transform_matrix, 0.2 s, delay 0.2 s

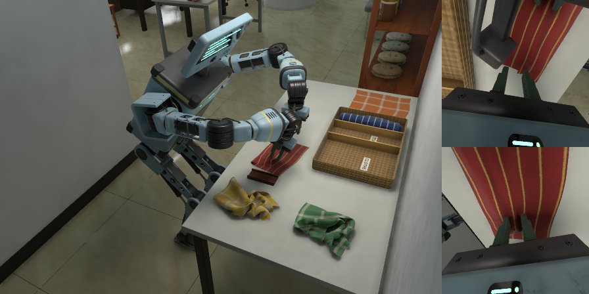R 535 -65 830, -28 1 -96, 96 -11 -27, 24. L 570 70 891, 0 0 -100, -100 4 0, 30. Base. Camera 960 -1243 1825, -41 69 -60, 88 47 -7
right matrix: 0.108 0.955 -0.275 0.535 0.994 -0.110 0.007 -0.065 -0.024 -0.274 -0.961 0.830; gripper: 0.024
left matrix: -0.038 -0.999 0.002 0.570 -0.999 0.038 0.003 0.070 -0.003 -0.002 -1.000 0.891; gripper: 0.030
base: 0.000 0.000 0.000

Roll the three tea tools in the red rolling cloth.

right matrix: 0.157 0.968 -0.195 0.548 0.987 -0.158 0.011 -0.069 -0.020 -0.194 -0.981 0.844
left matrix: -0.085 -0.996 0.000 0.593 -0.996 0.085 0.000 0.063 0.000 0.000 -1.000 0.872; gripper: 0.027
